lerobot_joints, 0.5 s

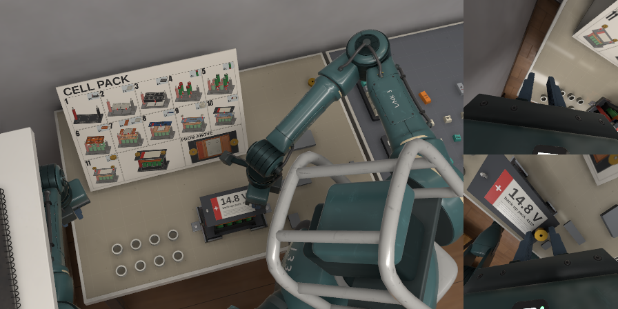R joints 89 31 -109 124 -102 74 59, 325 -85 905, 0 0 -100, 57 -82 0, 33. L joints 78 38 -84 68 82 -85 -162, 568 273 917, -1 0 -100, -20 -98 0, 26. Torso joints 433. Base. Camera 11 309 2144, 32 -31 -90, -67 -74 2
{"right_j1.pos": 89.4, "right_j2.pos": 31.3, "right_j3.pos": -109.1, "right_j4.pos": 123.7, "right_j5.pos": -101.8, "right_j6.pos": 74.1, "right_j7.pos": 59.2, "right_grip.pos": 30, "left_j1.pos": 77.6, "left_j2.pos": 38.2, "left_j3.pos": -83.8, "left_j4.pos": 68.3, "left_j5.pos": 81.5, "left_j6.pos": -85.2, "left_j7.pos": -161.8, "left_grip.pos": 24, "t1.pos": 432.8, "forward.pos": 0.0, "left.pos": 0.0, "turn_left.pos": 0.0}

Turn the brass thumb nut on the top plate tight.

{"right_j1.pos": 93.5, "right_j2.pos": 30.3, "right_j3.pos": -113.0, "right_j4.pos": 124.0, "right_j5.pos": -100.2, "right_j6.pos": 70.3, "right_j7.pos": -3.0, "right_grip.pos": 30, "left_j1.pos": 78.1, "left_j2.pos": 38.2, "left_j3.pos": -84.8, "left_j4.pos": 68.4, "left_j5.pos": 82.1, "left_j6.pos": -84.9, "left_j7.pos": -161.7, "left_grip.pos": 24, "t1.pos": 431.9, "forward.pos": 0.0, "left.pos": -0.1, "turn_left.pos": 0.0}
